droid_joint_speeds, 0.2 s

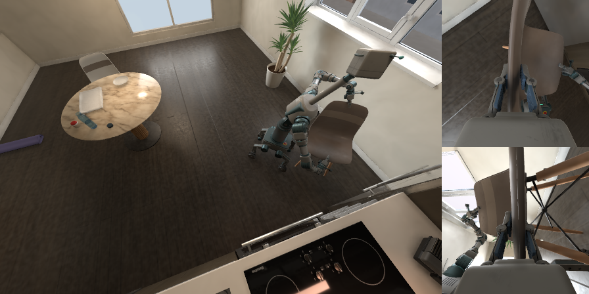R joints 64 31 -91 58 20 55 -60, 564 -55 449, 30 95 5, 0 6 -100, 12. L joints 76 93 -41 120 -86 67 38, 518 414 783, 48 -21 -85, 9 -96 28, 19. Torso joints 85. Base. Camera -83 -1232 1948, -27 43 -86, 88 47 -4

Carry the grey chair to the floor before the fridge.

[-0.09, -0.21, 0.02, -0.41, -0.03, 0.23, -0.01, 0.46, -0.09, -0.09, -0.08, -0.12, 0.05, -0.02, -0.06, 0.39, 0.000, 0.000, 0.000, 0.00]
